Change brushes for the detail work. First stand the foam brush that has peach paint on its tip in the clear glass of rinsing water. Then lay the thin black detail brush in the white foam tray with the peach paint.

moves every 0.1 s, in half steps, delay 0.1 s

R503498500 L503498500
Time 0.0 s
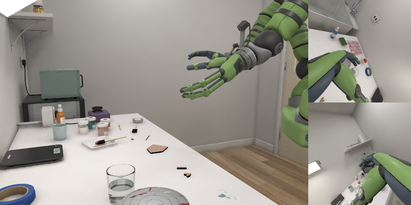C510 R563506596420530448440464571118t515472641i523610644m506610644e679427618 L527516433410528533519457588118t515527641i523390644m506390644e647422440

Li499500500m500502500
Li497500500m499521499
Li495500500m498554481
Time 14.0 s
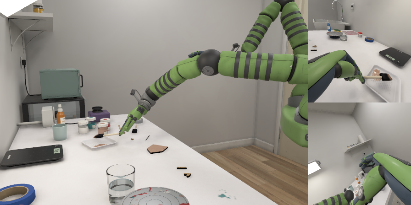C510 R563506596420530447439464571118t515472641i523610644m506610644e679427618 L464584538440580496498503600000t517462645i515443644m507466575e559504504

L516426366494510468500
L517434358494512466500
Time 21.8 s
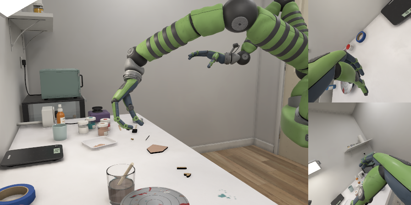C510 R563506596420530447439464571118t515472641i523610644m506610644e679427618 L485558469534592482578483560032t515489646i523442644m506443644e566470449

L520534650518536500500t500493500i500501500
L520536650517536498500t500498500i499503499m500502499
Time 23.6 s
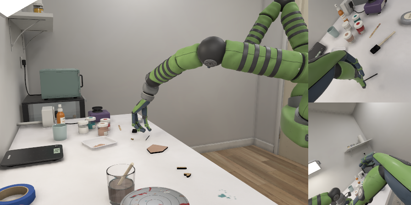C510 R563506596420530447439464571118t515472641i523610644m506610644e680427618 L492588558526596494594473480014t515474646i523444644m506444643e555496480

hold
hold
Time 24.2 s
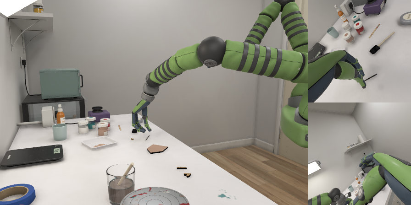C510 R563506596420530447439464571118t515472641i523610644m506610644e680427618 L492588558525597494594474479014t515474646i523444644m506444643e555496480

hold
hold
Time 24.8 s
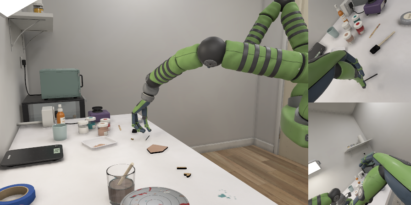C510 R563506596420530447439464571118t515472641i523610644m506610644e680427618 L492588558525597494594474479014t515474646i523444644m506444643e555496480

L500536497
L500534500
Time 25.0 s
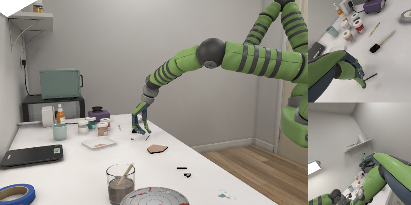C510 R563506596420530447439464571118t515472641i523610644m506610644e680427618 L492591558526597494594474480014t515474646i523444644m506444643e554498480

L502530499
hold
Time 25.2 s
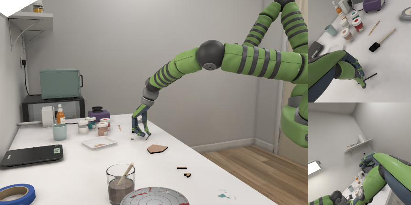C510 R563506596420530447439464571118t515472641i523610644m506610644e680427618 L492594558526597494594474479014t515474646i523444644m506444643e554499480

L502508499
hold
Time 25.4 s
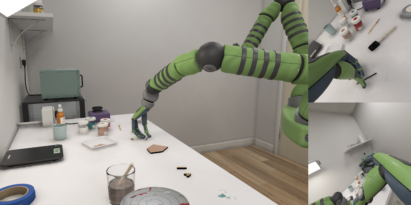C510 R563506596420530447439464571118t515472641i523610644m506610644e680427618 L492596558526597494594474480014t515474646i523444644m506444643e554501481

L502500499t500497500i500502500m500502500
Lt500495499i500505500m500504500
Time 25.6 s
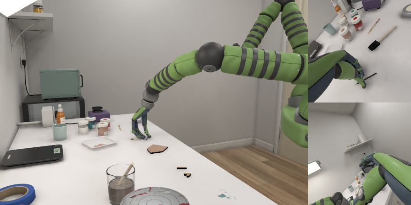C510 R563506596420530447439464571118t515472641i523610644m506610644e680427618 L492596558525597494594474480014t515474646i523445644m506444643e554501481

hold
Lt500495499i500505500m500504500
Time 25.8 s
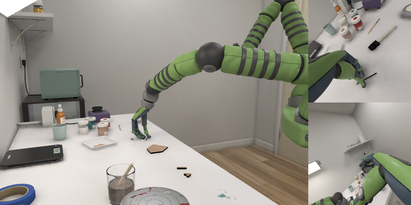C510 R563506596420530447439464571118t515472641i523610644m506610644e680427618 L492597558525597494594474480010t515471646i523447644m506446643e554501481

Lt500495499i500505500m500504500
Lt500495499i500505500m500504500
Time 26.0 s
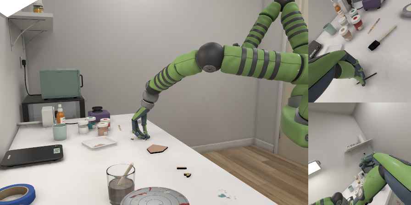C510 R563506596420530447439464571118t515472641i523610644m506610644e680427618 L492597558525597494594474480003t515467646i523450644m506448643e554501481

Li500504500m500504500
L500504500t499500500i500501500m500501500
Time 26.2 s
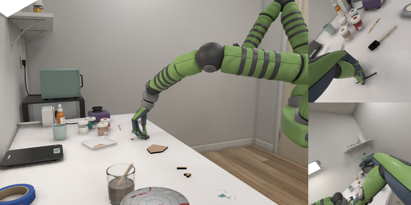C510 R563506596420530447439464571118t515472641i523610644m506610644e680427618 L492597558525597494594474480000t515464645i523452644m506451643e554501481

L503510500500502500500t500496500i499503499
L508510503500508500500t500494499i499504498m500500499
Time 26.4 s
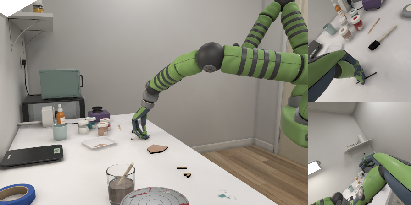C510 R563506596420530447439464571118t515472641i523610644m506610644e680427618 L492597558525597494594474480000t515463645i524453644m506452644e554501481

L518508505500518500500
L529508509500528500500i499502499
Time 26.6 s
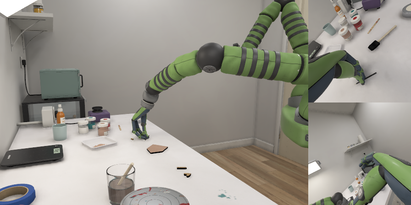C510 R563506596420530447439464571118t515472641i523610644m506610644e680427618 L492597558525597494594474479000t515464645i523454644m506452643e554501481

L537508512500538500500t501495500
L543508516500544500500
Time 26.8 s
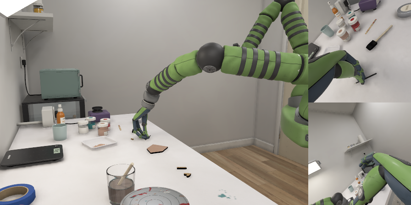C510 R563506596420530447439464571118t515472641i523610644m506610644e679427618 L493597558525597493593474473000t514463645i523454643m506451643e554501480

L547506517500550500500
L550506518499552498500
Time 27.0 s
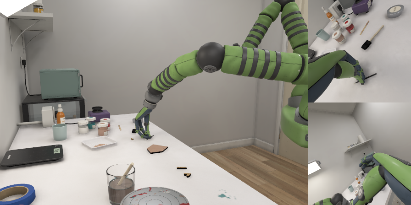C510 R563506596420530447439464571118t515472641i523610644m506610644e679427618 L496597559523597490589475463000t514464645i523454643m506451643e554501479

L550506518499552498500
L551506519499552498500
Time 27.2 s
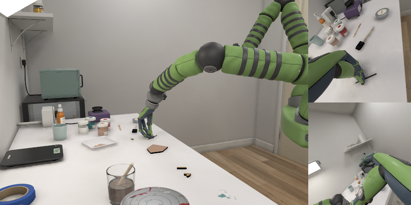C510 R563506596420530447439464571118t515472641i523610644m506610644e679427618 L499597561522597487583475451000t514464645i523454643m506452643e553501478

L550506518500552500500
L550506518500552500500
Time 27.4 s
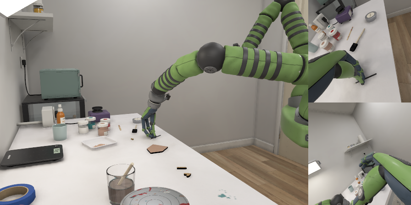C510 R563506596420530447439464571118t515472641i523610644m506610644e679427618 L502597562520597484576474440000t514464646i523454643m506452643e553501477

L550506518502552499500
L550506518500552497500
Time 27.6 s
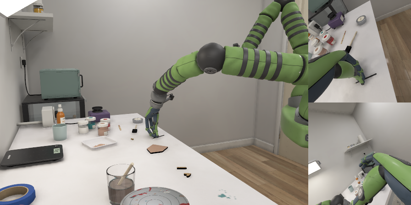C510 R563506596420530447439464571118t515472641i523610644m506610644e679427618 L506597564517597481567475430000t514464646i523455643m506452643e553502476

L551506516500550497500
L555506518499546498500m500501500e496530493
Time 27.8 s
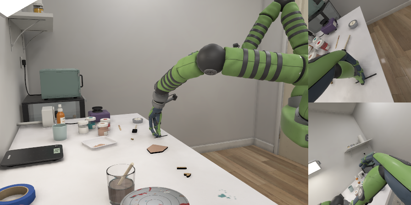C510 R563506596420530447439464571118t515472641i523610644m506610644e679427618 L509597565514597479557475422000t514464646i523455643m506452643e553503475

L560506520500538500500e495536491
L558506518500526500500
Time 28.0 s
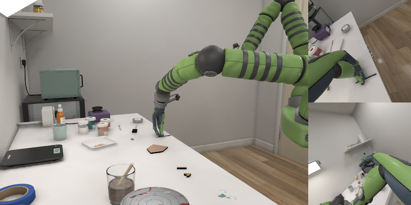C510 R563506596420530447439464571118t515472641i523610644m506610644e679427618 L511597566513597477549474416000t514464646i523455643m506452643e553504475

L551504516i500501500
L536494511
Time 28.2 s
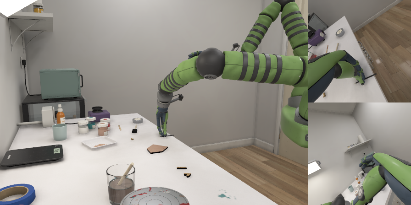C510 R563506596420530447439464571118t515472641i523610644m506610644e679427618 L517597568510597476538474411000t514464646i522455643m506452643e552507474

L524484506502502499500t501495500
L516482500508502503500t500499500i500501500
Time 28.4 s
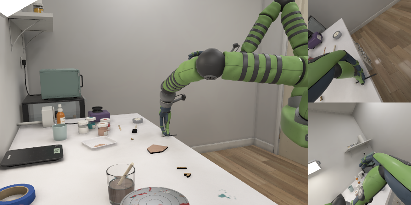C510 R563506596420530447439464571118t515472641i523610644m506610644e679427618 L520597569509597476536474410000t514464646i523454643m506452643e552507474

L514484495519500507500t500503500i500500499m500499500
L518490490530500511500t500509501i500494500m500493500
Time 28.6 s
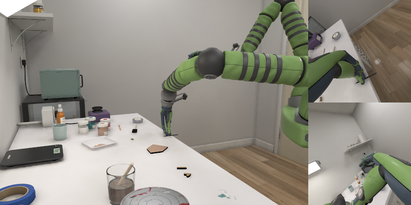C510 R563507596420530447439464571118t515472641i523610644m506610644e680427618 L521596570509597476536474410000t514463646i523453644m506452643e552506473

L522492486539500514500t501511501i500490500m500490500
L528494486544500517500i500490500m500493500
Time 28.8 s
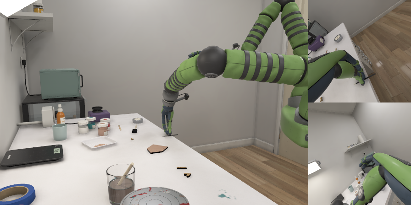C510 R563506596420530447439464571118t515472641i523610644m506610644e680427618 L522595570506598483537482409000t514466646i523452643m506450643e553504469

L531494486547500517500e506516404
L532496485550502518500i500498500m500499500e509548394
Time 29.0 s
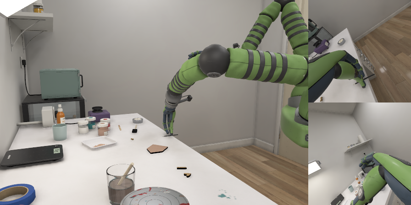C510 R563506596420530447439464571118t515472641i523610644m506610644e680427618 L523595569502600494537494407015t515474647i523445644m506443643e553503462

L533496487550502518500e512594386
Re496502501 L533496487550502518500e522634382
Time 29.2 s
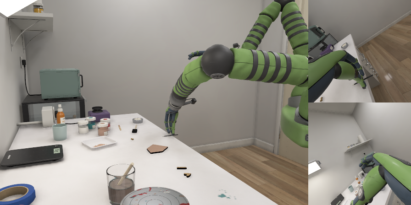C510 R563506596420530447439464571118t515472641i523610644m506610644e679427618 L525595569496600507537508408017t515475647i523443643m506443643e554505454

L530496489550500518500e535664385
L526496488547500517500e548676397
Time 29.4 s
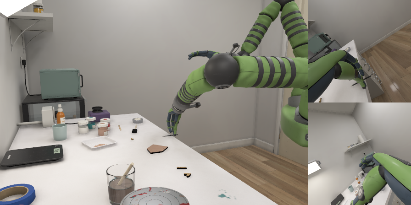C510 R563506596420530447439464571118t515472641i523610644m506610644e679427618 L528595569492598520536522409018t515475647i523443644m506442643e555514445

L522496489544500517500
L518496490537500515500
